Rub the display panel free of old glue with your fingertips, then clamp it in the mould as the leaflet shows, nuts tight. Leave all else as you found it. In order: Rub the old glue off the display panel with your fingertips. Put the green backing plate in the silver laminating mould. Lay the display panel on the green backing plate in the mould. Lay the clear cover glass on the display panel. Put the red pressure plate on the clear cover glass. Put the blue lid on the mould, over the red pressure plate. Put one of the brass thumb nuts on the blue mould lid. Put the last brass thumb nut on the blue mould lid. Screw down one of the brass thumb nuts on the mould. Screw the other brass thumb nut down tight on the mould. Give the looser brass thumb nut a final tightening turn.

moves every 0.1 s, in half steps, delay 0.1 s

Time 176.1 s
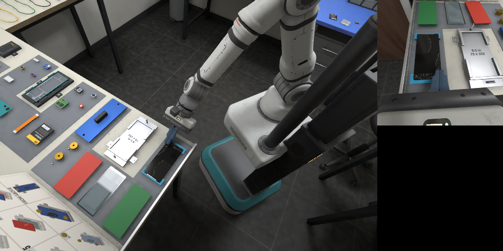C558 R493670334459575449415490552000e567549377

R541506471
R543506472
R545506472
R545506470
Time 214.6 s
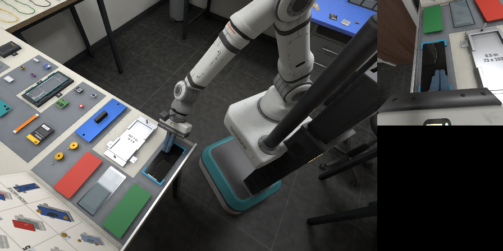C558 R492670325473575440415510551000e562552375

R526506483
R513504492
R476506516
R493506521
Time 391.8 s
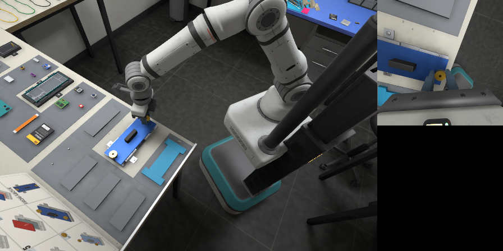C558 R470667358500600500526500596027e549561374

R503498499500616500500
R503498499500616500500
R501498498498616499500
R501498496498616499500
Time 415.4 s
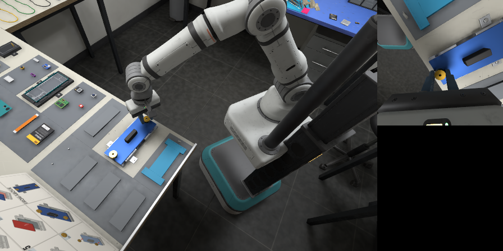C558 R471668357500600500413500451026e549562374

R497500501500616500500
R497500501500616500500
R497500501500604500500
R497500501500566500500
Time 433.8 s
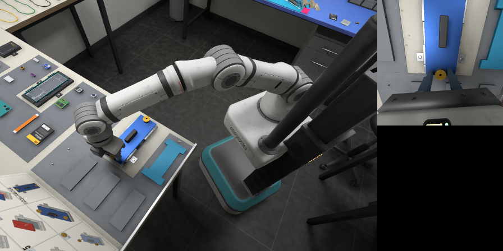C558 R447667318500600500595500469037e531592354

R500500500499384502500
R500498500499384502500
R500500500502384501500
R500500500502384501500
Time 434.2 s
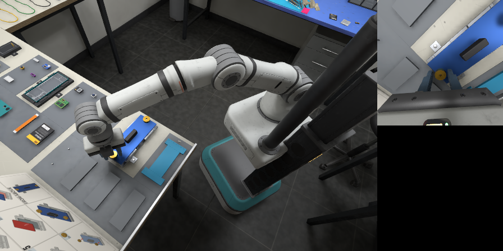C558 R447667318500600499588500548037e531591354

R500500500500384500500
R500498500500384500500
R500500500500384500500
R500500500500398500500
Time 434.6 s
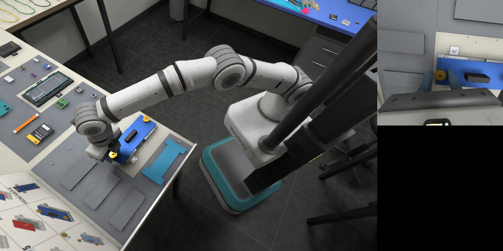C558 R447667318500600500526500597037e531592354

R500500500500438500500
hold
hold
R502500501500500500463
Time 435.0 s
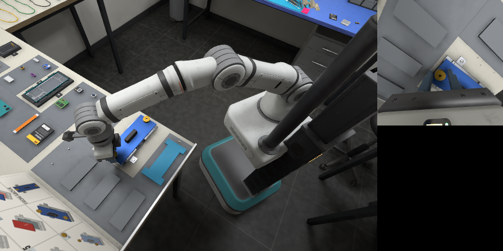C558 R447667318500600500478500598037e531592354

hold
hold
hold
R500498500500502500500
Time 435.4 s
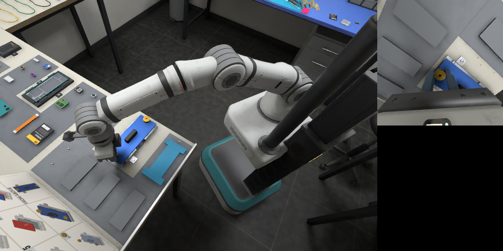C558 R447667318500600500478500598027e531592354

R500498500500534500500
R500498500500576500500
R500498500500606500500
R500498500500614500500
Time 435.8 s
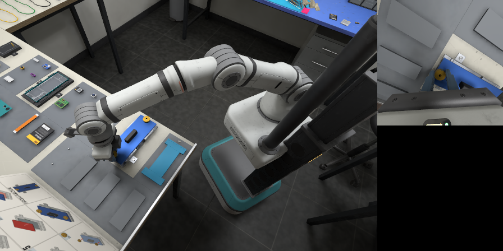C558 R447667318500600500502500600027e531591354

R500498500500616500500
R500498500500616500500
R500498500500616500500
R500498500500616500500
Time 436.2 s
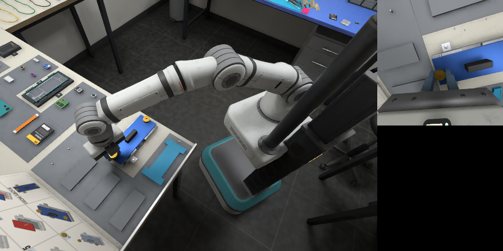C558 R447667318500600500574500568027e531592354

R500498500500616500500
R500498500500616500500
R500498500499616502500
R500498500499616502500
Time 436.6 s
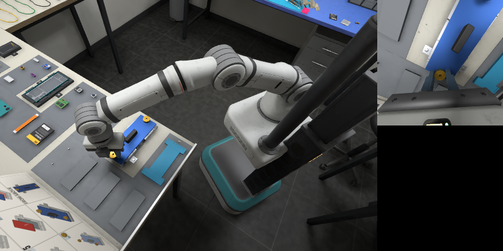C558 R447667318500600500600500493027e531592354

R500498500500616500500
R500498500500616500500
R500498500498616499500
R500498500498616499500
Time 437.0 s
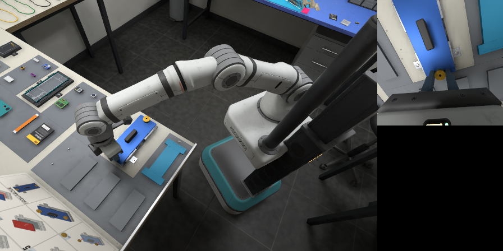C558 R447667318500600500564500423027e531591354

R498498499500616500500
R498498499500616500500
R500498500499616502500
R500498500499616502500
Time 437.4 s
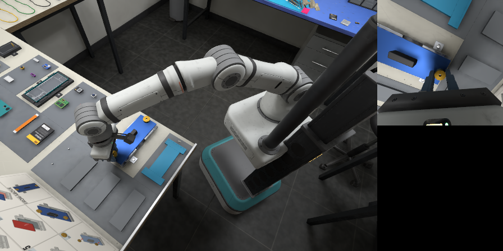C558 R447667318500600500488500401027e531592354

R500498500500616500500
R500498500498616499500
R500498500498616499500
R500498500500614500500
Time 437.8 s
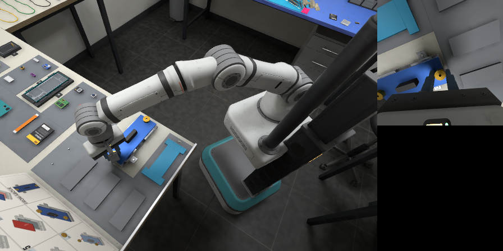C558 R447667318500600500420500440027e531591354

R500498500500584500500
R500498500500540500500
hold
hold
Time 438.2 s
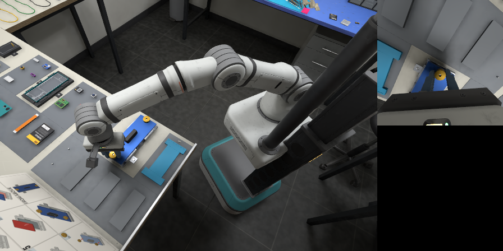C558 R447668318500600500400500493027e531592354

hold
hold
hold
R500496500
hold
hold
R500496500500500500510
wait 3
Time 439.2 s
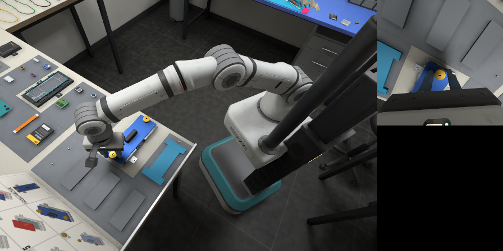C558 R447667318500600500400500494037e531591354

R500502500500486500500
R500500500500446500500
R502500501500408500500
R502500501500388500500
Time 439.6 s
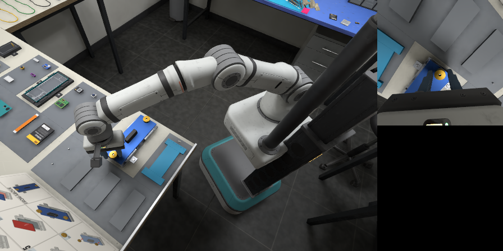C558 R447667318500600500405500470037e531591354

R499500502500384500500
R499500502500384500500
R500500500500384500500
R501500498500384500500
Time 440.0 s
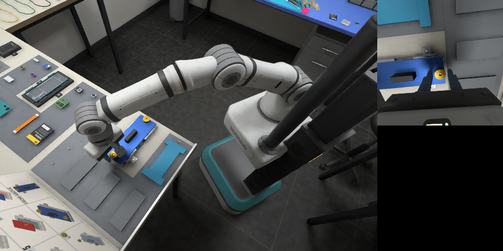C558 R447667318500600500455500411037e531591354

R500498500500384500500
R500500500500386500500
R500500500500386500500
R500500500502384501500
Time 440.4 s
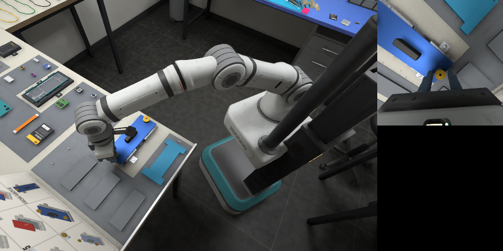C558 R447667318500600500533499406037e531591354

R500500500502384501500
R500498500500384500500
R500500500500384500500
R500500500500384500500
